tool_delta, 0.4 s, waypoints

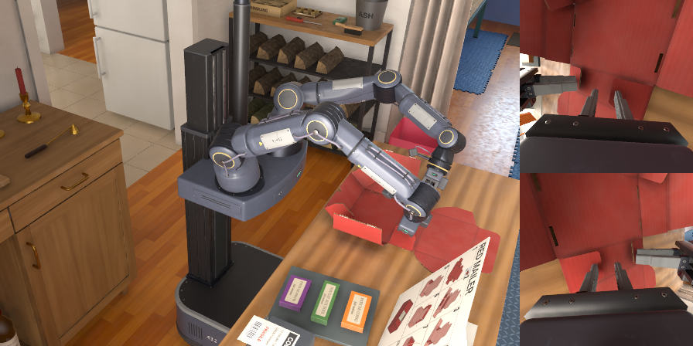R 466 949 1188, 14 81 56, 49 -55 68, 30. L 515 948 1275, -40 82 -42, 32 55 77, 30. Base. Camera 990, 2 55 83, 100 -3 0

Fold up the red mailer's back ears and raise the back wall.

R500499494511500500499 L509491489487500502504
